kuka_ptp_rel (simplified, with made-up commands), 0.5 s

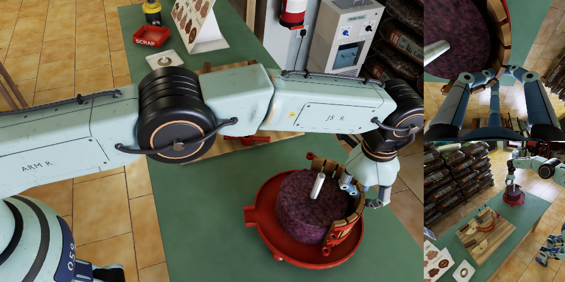R joints 7 70 29 1 69 13, 721 -90 906, 10 -1 -99, 93 -34 10, 18, tips 0 -6 145, 18 15 149, -18 12 148. Torso joints 303. Base. Camera 322 -356 1491, 17 65 -74, 96 -29 -3

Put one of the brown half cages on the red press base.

PTP_REL {A1 0.00, A2 0.14, A3 -0.26, A4 0.00, A5 0.13, A6 0.00}
GRIP(42.7)
SET_thumb({thumb_x 0.0, thumb_y -33.6, thumb_z 11.9})
SET_index({index_x 24.3, index_y 28.4, index_z 8.9})
SET_middle({middle_x -22.0, middle_y 26.8, middle_z 7.7})
